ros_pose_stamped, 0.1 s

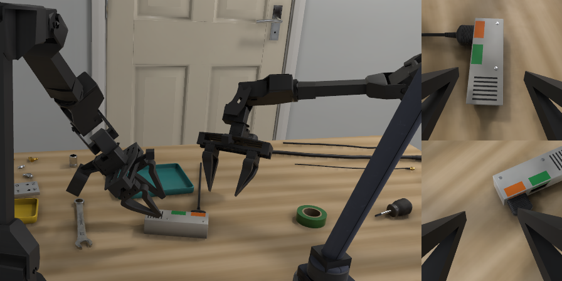R 282 53 74, -47 38 -80, 68 73 -6, 52. L 278 192 60, -23 -60 -77, -92 40 -3, 66. Camera -527 455 535, 85 -38 -37, -38 -92 8
right_pose: {position: {x: 0.2818, y: 0.0531, z: 0.0741}, orientation: {x: -0.358, y: -0.878, z: -0.091, w: 0.305}}
right_gripper: {position: 0.0520}
left_pose: {position: {x: 0.2783, y: 0.1918, z: 0.0603}, orientation: {x: 0.512, y: -0.789, z: 0.199, w: 0.275}}
left_gripper: {position: 0.0660}

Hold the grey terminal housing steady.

left_pose: {position: {x: 0.2775, y: 0.1860, z: 0.0523}, orientation: {x: 0.514, y: -0.789, z: 0.191, w: 0.278}}
